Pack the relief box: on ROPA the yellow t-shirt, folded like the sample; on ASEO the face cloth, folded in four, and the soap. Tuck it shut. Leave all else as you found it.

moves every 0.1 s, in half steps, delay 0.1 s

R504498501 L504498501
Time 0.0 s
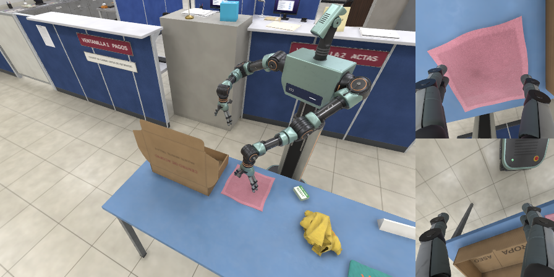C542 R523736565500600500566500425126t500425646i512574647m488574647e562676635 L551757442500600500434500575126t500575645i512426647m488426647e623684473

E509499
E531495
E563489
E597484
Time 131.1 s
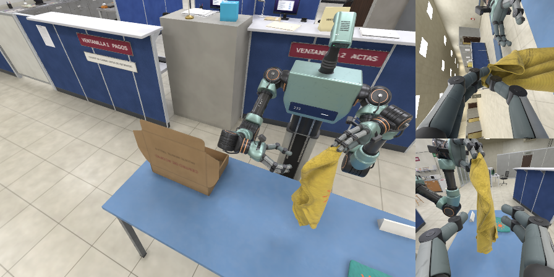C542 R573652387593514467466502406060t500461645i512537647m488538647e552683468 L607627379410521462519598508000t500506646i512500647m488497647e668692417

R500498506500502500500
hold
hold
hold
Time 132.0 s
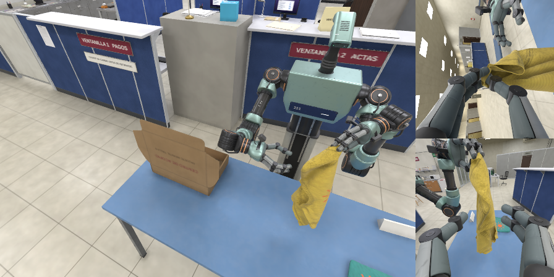C542 R573652388593514466466502406060t500461645i512537647m488538647e552683468 L607627379410521462519598508000t500506646i512500647m488497647e668692417

hold
hold
hold
R512506498500496500500
R521514493500492500500
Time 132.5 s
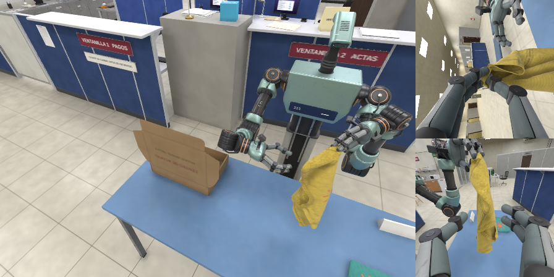C542 R573652388593514466466502406060t500461645i512537647m488538647e552683468 L607627379410521462520598508000t500506646i512500647m488497647e668692417

R526516489502490499500
R528512488502492499500
R528510488500492500500
R528508490500492500500
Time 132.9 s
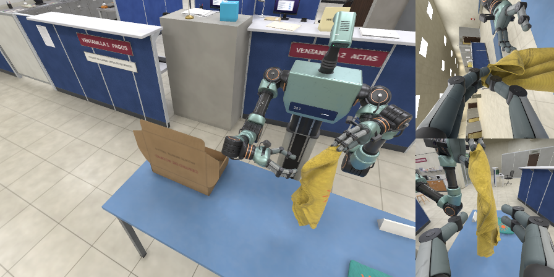C542 R578656385595514473472503404060t500461645i512537647m488538647e555682465 L607627379410521462520598508000t500506646i512500647m488497647e668692417

R528506490
R531504491
R532502493
R530498496
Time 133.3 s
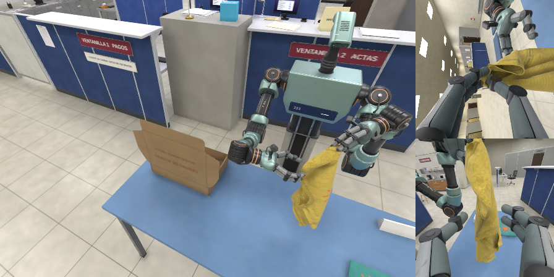C542 R584658382596514475475503403060t500461645i512537647m488538647e559681463 L607627379410521462520598508000t500506646i512500647m488497647e668692417

R518498498
R507498502
hold
hold
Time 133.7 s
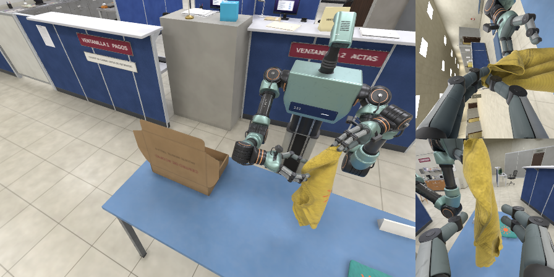C542 R587658381596514475475503403060t500461645i512537647m488538647e562682462 L607627379410521462519598508000t500506646i512500647m488497647e668692417

hold
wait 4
Rt500505500i500495500m500495500
hold
Rt500505500i500495500m500495500
